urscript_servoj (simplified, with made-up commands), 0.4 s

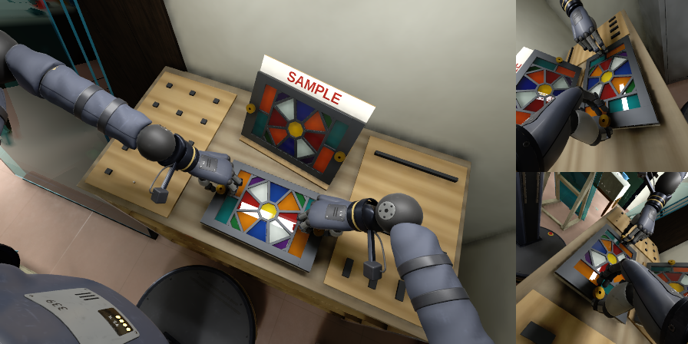R joints 83 58 -97 97 121 -65 -76, 467 -218 45, 0 0 -100, -24 97 0, 30, tips 15 24 125, 23 70 125, 6 70 125, -10 40 66, -22 39 60. L joints 100 38 -120 122 60 -33 38, 429 40 45, 0 0 -100, -49 87 0, 31, tips 15 -24 125, 24 -70 125, 6 -70 126, -10 -40 66, -21 -39 60. Torso joints 671. Base. Camera 270 -194 708, 34 25 -91, 54 -84 -3
right: servoj([1.4560, 1.0074, -1.6952, 1.6904, 2.1196, -1.1344, -1.3307])
right: rq_move(175)
right: set_thumb([0.015, 0.024, 0.125])
right: set_index([0.023, 0.070, 0.125])
right: set_middle([0.006, 0.070, 0.125])
right: set_ring([-0.010, 0.040, 0.066])
right: set_little([-0.022, 0.039, 0.060])
left: servoj([1.7435, 0.6683, -2.0896, 2.1298, 1.0473, -0.5845, 0.6718])
left: rq_move(174)
left: set_thumb([0.015, -0.024, 0.125])
left: set_index([0.024, -0.070, 0.125])
left: set_middle([0.006, -0.070, 0.126])
left: set_ring([-0.010, -0.040, 0.066])
left: set_little([-0.021, -0.039, 0.060])
set_torso([0.671])
set_base([0.000, 0.000, 0.0000])

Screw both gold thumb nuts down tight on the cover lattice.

right: servoj([1.4449, 0.9785, -1.6815, 1.6963, 2.1261, -1.1998, -1.4143])
right: rq_move(197)
right: set_middle([0.006, 0.070, 0.126])
right: set_ring([-0.010, 0.041, 0.066])
right: set_little([-0.021, 0.039, 0.059])
left: servoj([1.6914, 0.6513, -2.0261, 2.1088, 0.9531, -0.6813, 0.8468])
left: rq_move(195)
left: set_index([0.024, -0.070, 0.126])
left: set_little([-0.021, -0.039, 0.059])
set_base([0.000, 0.000, 0.0003])
